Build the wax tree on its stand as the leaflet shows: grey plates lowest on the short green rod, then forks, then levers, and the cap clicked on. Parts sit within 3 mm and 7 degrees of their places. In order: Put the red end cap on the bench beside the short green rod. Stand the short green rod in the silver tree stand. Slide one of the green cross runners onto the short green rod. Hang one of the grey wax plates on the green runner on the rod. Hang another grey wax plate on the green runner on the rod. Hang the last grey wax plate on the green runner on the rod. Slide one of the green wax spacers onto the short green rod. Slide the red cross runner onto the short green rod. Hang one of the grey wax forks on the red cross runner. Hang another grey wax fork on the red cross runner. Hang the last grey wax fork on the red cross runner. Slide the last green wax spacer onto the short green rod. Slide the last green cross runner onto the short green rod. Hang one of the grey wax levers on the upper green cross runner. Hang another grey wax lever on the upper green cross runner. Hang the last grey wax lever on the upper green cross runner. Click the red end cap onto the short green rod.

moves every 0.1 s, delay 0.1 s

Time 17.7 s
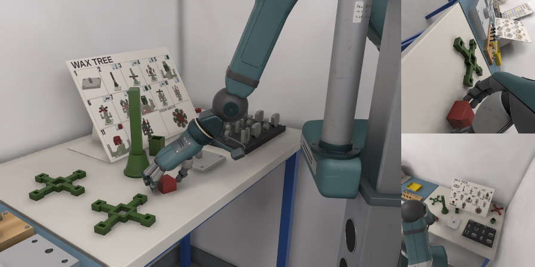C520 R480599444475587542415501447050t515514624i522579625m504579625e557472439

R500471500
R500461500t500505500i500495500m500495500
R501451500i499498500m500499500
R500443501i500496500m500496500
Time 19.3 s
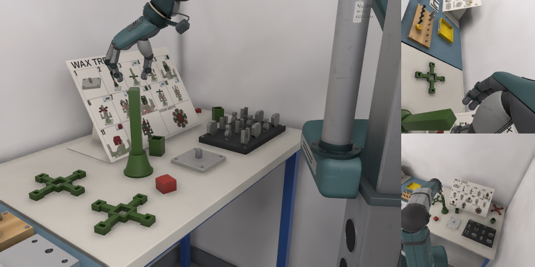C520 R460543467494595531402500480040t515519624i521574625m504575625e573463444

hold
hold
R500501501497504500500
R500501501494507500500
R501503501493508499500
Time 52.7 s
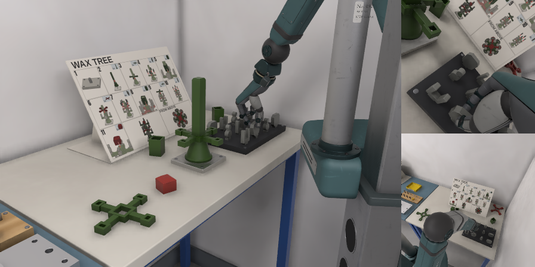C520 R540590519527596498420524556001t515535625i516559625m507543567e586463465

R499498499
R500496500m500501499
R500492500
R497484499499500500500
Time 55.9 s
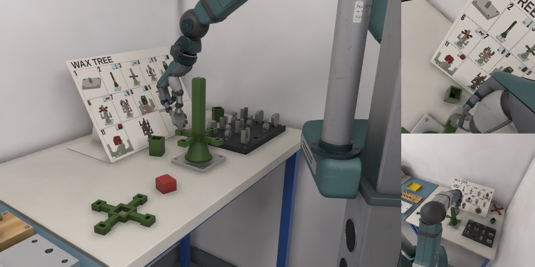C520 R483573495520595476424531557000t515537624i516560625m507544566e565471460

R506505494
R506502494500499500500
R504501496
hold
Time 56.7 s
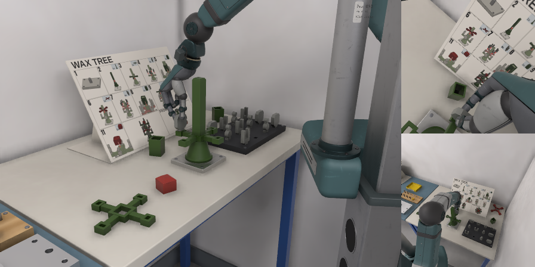C520 R485575493520595476423531557001t515536624i516560625m507544566e566470459

Rt501502499i501497499
Rt499500500i500499500
Rt500498500i500502500
Rt500496500i499505500
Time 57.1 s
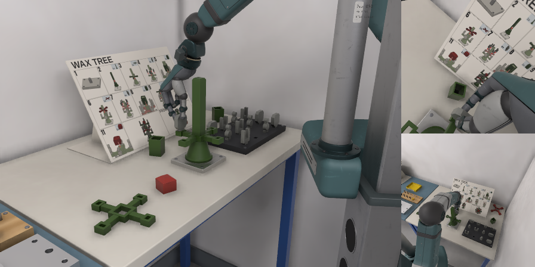C520 R485575493521595476424531557003t515534624i516560626m507544566e566470459

hold
Rt500497500
Rt500498500m500500502
Rt500498500
R500498500
R500496500m499500502
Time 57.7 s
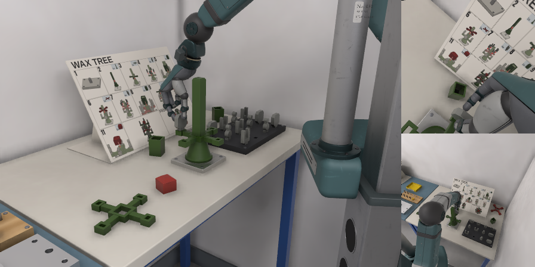C520 R485575493521595476424531557010t515530624i515565625m507544568e566470459

R500492500
R500489500m500500502
R501488502500500499500m500500502
R504492507m500500502
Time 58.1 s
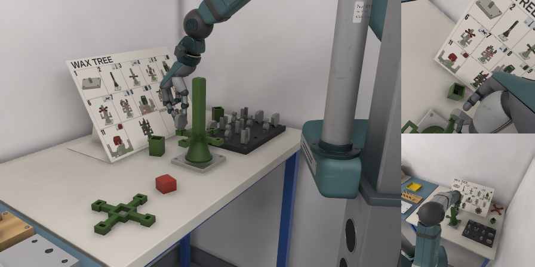C520 R485572493521595476424531557010t515529624i515565625m506544570e567469458

R509496518500500497500t500497500i500502500m500500502
R517499531499499494500m500500502
R525501543498499491500m500500502
R533501551497498490500m500500502
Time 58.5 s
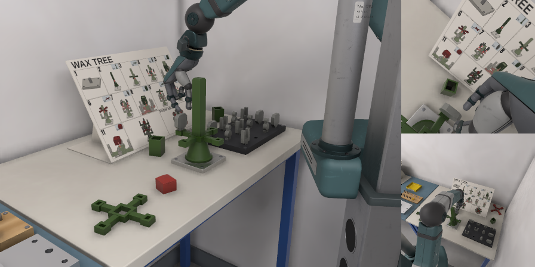C520 R490570502527593476425536556013t515527624i515567625m506544572e567470463

R536505552497498490500
R535513547496498491500
R529524536496498493500
R519534523498499496500
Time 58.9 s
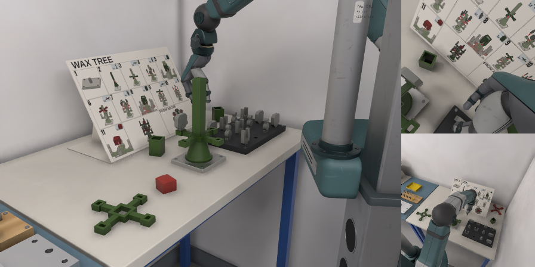C520 R503572520539588472429547553014t514527624i515567626m507544574e567474472

R511537512499499498500
R505532504
R501524501
R500517500
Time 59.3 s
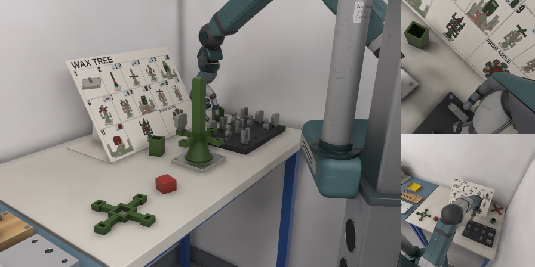C520 R508587527543585471431552550014t514527624i515567626m507544574e563481479

R500511500
R501507500
hold
R500501500
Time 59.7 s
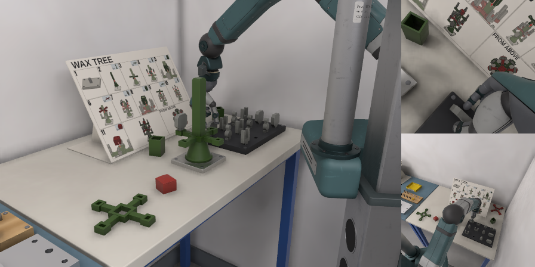C520 R508591527543586471431552550014t514527624i515567626m507544574e562483480

hold
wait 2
Rt500505500i500495500
hold
Ri500494500
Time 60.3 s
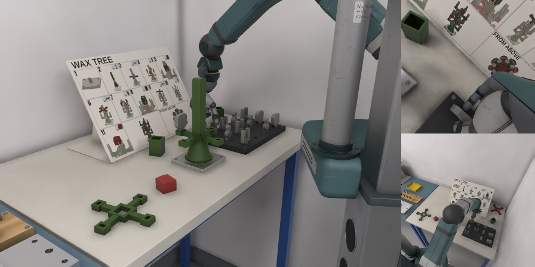C520 R508592527543586471431552550009t515530624i515564626m507544574e562483480

Rt501504500i501494500
Rt501504500i501494500
Rt501500500i500498499
Rt500504499i500495498m500500499
Rt500505498i501494498m500500497
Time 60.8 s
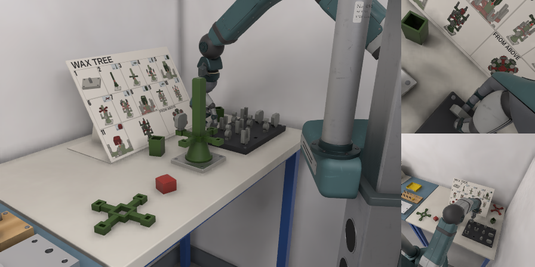C520 R508592527543586471431551550006t515531625i515560626m507544574e562483480

R500499499t500506498
R499497497m500500497
R498496496500499500500i501494498m500500497
R497496495t500504499m500500497
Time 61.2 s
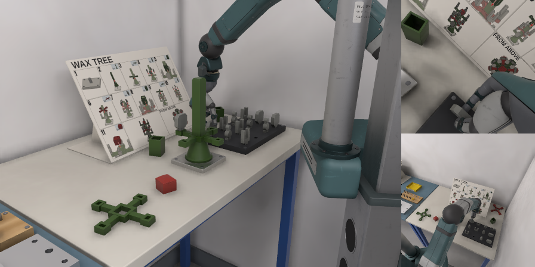C520 R508591526542586471431551550004t515533624i516560626m507544571e562482480

R496497494500498500500m500500497
R496498494
R497499495
R498499497
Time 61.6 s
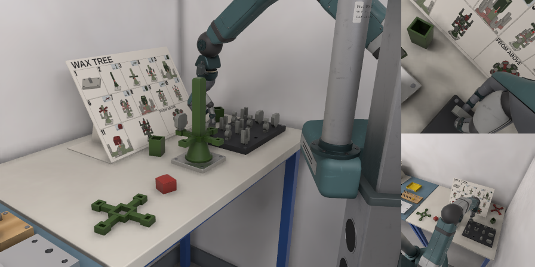C520 R506590524543586472429551549004t515533624i516560625m507544567e562482478

R499497499
R500494499
R501488498500498499500
R502481497499496499500
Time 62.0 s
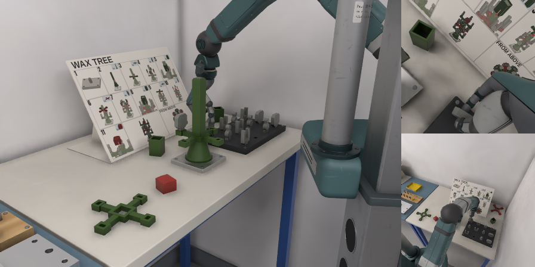C520 R506589523543586472429551549002t515534624i516558625m507544567e563481478

R503468490499490498500m500500499
R506455480498480496500
R510444469498469494500
R513438460496459493500
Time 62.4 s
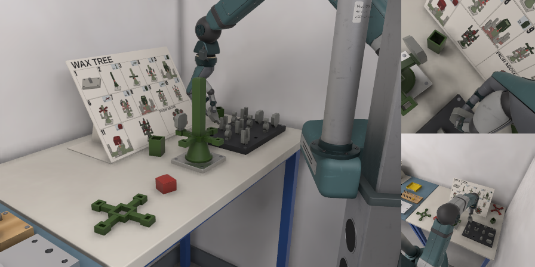C520 R508574518551584481423555533002t515534624i516557625m507544566e568473470

R515437456495453492500
R516438456494451492500
R516447459492450492500
R515459462491450492500
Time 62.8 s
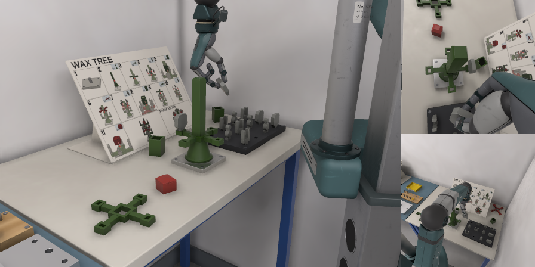C520 R515548502561578515425562476002t515534624i516557625m507544566e576464457

R513474466491451493500
R511487470490452493500
R508496473489453494500
R505500477488453494500
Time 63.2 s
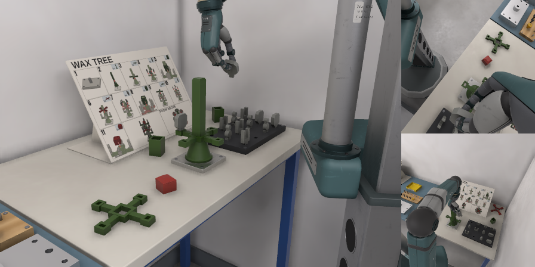C520 R519539489546577544466561429002t515534624i516557625m507544566e580461451

R502501480487454495500
R500501483485455495500
R497507485484456495500
R493517487483458496500
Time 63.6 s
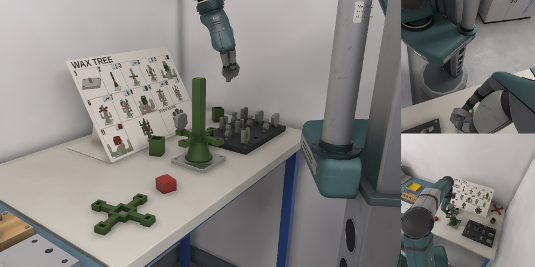C520 R519539481519584550524546414002t515534624i516557625m507544566e578461448

R491530489483460496500
R490543490483463497500
R491549492485470498500
R493545495490480499500
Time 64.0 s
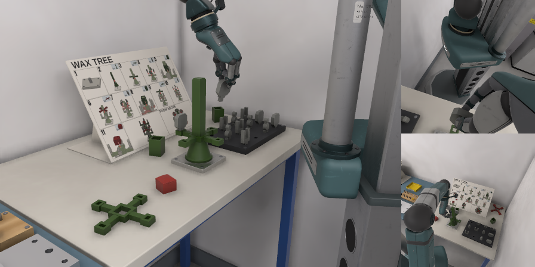C520 R514554475500594534570524433002t515534624i516557625m507544566e569466450

R497535498494489499500
R499525499
R500516500
R500508500500500501500
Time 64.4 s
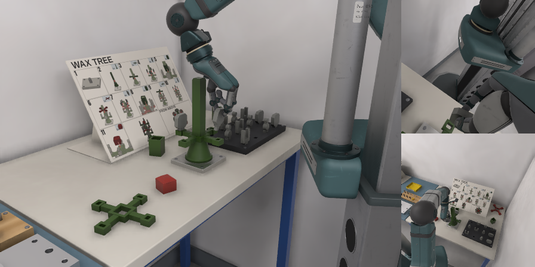C520 R512568474497596526579518442002t515534624i516557625m507544566e563470451

R501503501
hold
Rt501504499i500498500
R500500500
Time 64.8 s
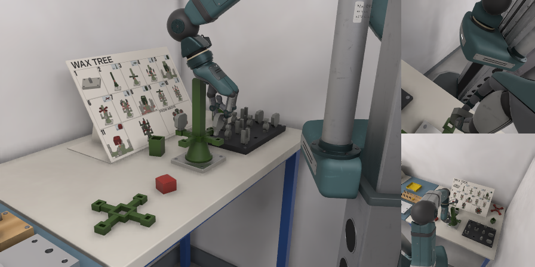C520 R513569474497596526579519442002t515534624i516557625m507544566e563470451

hold
R500500500500500499500i501496499
R499500501500501497500
R498500502499502494500
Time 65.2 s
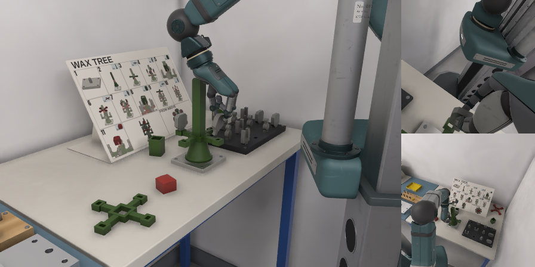C520 R513569474497596526579518442002t516534623i516558625m507544566e562470452

R498500503499503492500
R497501504499504490500
R497501504499504489500
R497501504499504490500
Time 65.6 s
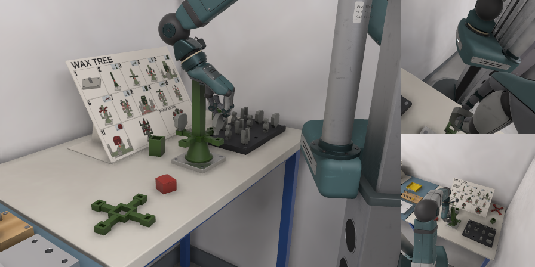C520 R512569475508596525578509439002t516534623i516558625m507544566e557474454

R498500503500503493500
R499500501500502496500
hold
R500500500500500499500
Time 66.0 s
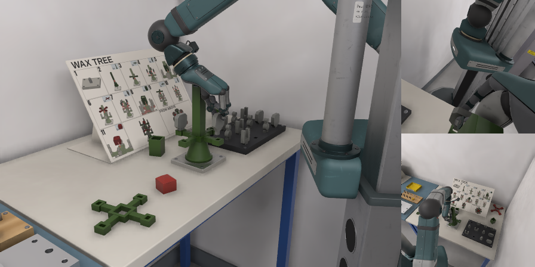C520 R512570477520595524576500435002t516534623i516558625m507544566e552479456

hold
hold
R500502498501501499500
R499503496502502497500
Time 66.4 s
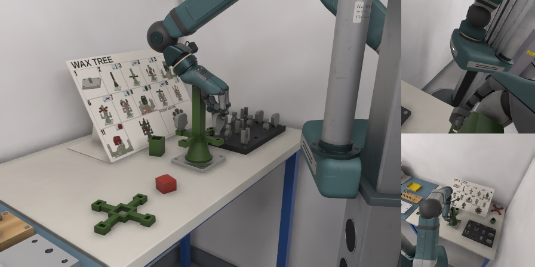C520 R512570477521595524576499435002t516534623i516558625m507544566e551480456

R499504497
R500504499
R501504500
R501505500
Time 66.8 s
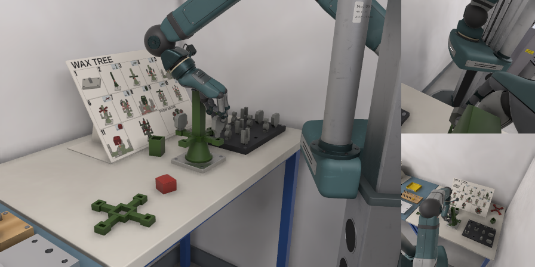C520 R511571476524594525575499434002t516534623i516558625m507544566e550481456

R500505500
R500505500
R500507500
R500509499
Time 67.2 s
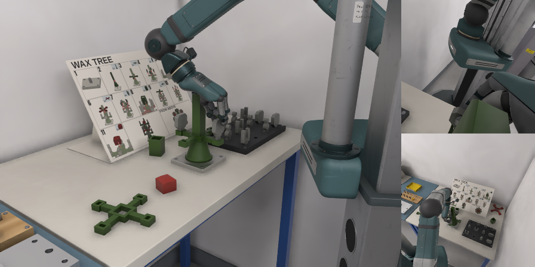C520 R511574476524594525575499434002t516534623i516558625m507544566e549482456

R499506499
hold
hold
hold
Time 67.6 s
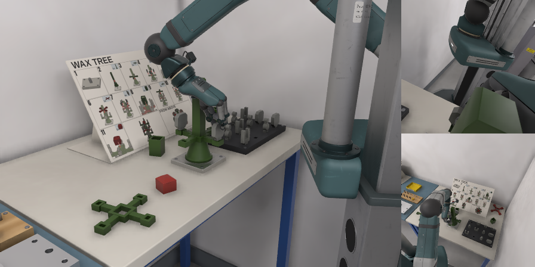C520 R511576475524594525575499434002t516534623i516558625m507544566e548483456

Rt500502500i500498500
Rt501500500i500499500
Rt500498500i500502500
Rt500496500i500504500
hold
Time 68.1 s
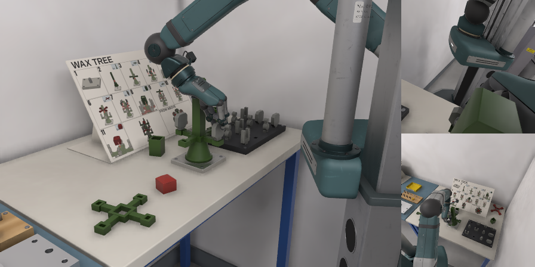C520 R511576475524594525575499434004t516533624i516559626m507544566e548483456

Rt500498500i500504500m500500501
Ri499503499m500500502
Ri499502500m500501504
R500499500t500499501i499501500
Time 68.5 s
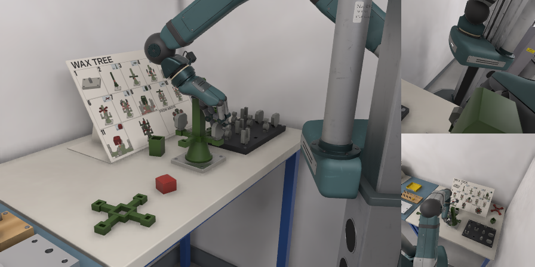C520 R511576475524594525575499434008t516531624i516563625m507544568e548483456

R500496500m500500502
R501490500m499500502
R501483500m499500502
R502480501501501500500t500499500i500501500m500500502
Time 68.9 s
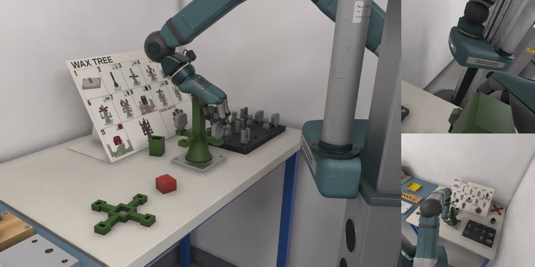C520 R511573475524594525575499434010t515530625i515564626m506545571e550481456

R504480504503504501500m500500502
R511485510508511503500
R519493517514519506500m500499501
R526499523518526508500m500499501
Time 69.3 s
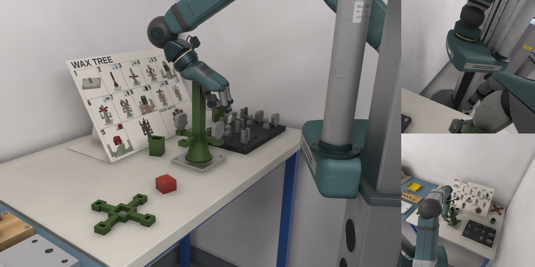C520 R513566478523593528570504429011t515529625i515565626m506544573e554477456

R529500527520532510500
R530500528521536510500m500500501
R530500528520538510500
R528500528519539510500
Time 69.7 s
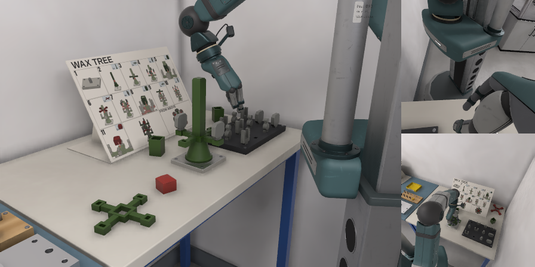C520 R525566489527587542531533411011t515529625i515565626m506544574e568468458

R526500529518540511500
R524500531517541511500
R523500533516542511500
R522500536515543512500
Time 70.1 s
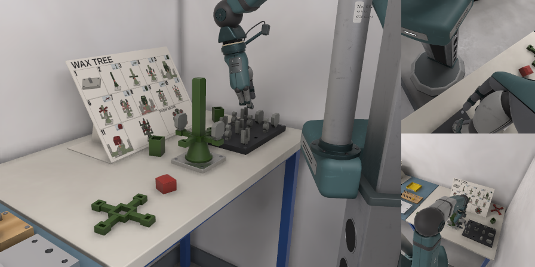C520 R537566504542580543467558426011t515529625i515565626m506544574e583461458

R521499538514543512500
R520499541513544513500
R521499545513544514500
R523499548512543515500
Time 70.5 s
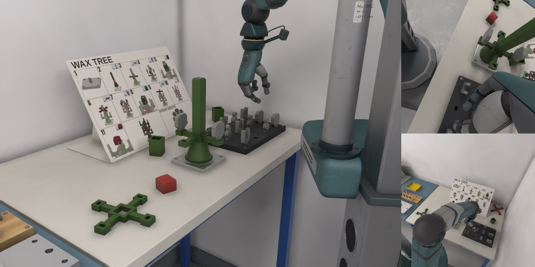C520 R546566519551581528422558474011t515529625i515565626m506544574e591460459

R526500550512543516500
R527507549512541516500
R527518546511537516500
R524530538509529513500
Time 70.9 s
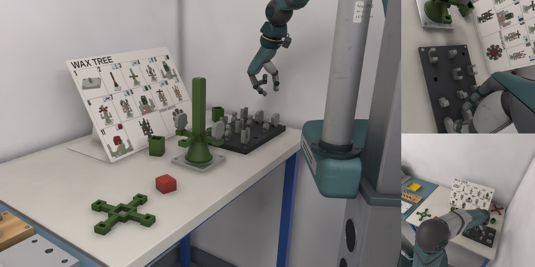C520 R555567536545588514413541527011t515529625i515565626m506544574e594460461

R518541526506519509500
R511542514504510505500
R505536505
R501527501
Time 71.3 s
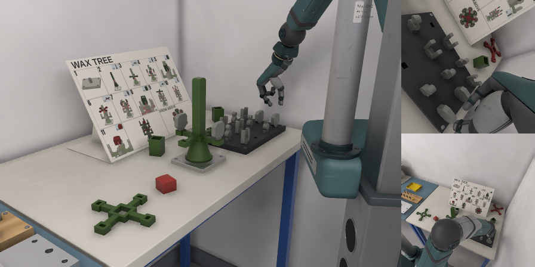C520 R562584548536593508422525558011t515529625i515565626m506544574e593465474

R500519499
R500513499
R500507500500500500500
R500504500
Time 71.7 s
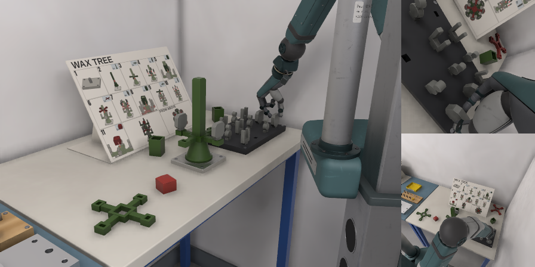C520 R562590548536593509422525557011t515529625i515565626m506544574e591467477

hold
hold
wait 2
R500499500t500506500i500495500
hold
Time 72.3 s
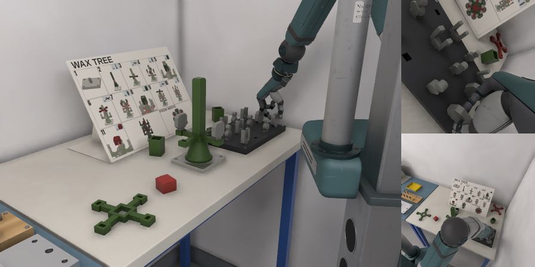C520 R562591548536593509422525558011t515529625i515565626m506544574e591467478

Ri500494500
Rt500505500i501494500
Rt500505500i501494500
Rt500503499i501497499
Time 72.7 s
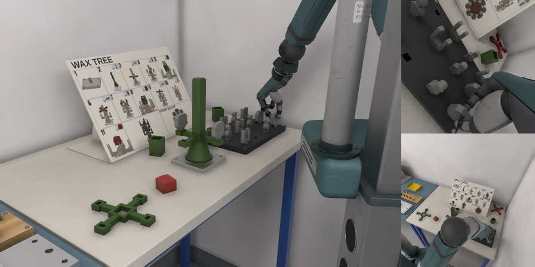C520 R562591548536593509422524557002t515534625i516559626m506544574e591467477

Rt500506498i501494498m500500497
hold
Rt500508498i501492498m500500497
R501497500m500500497
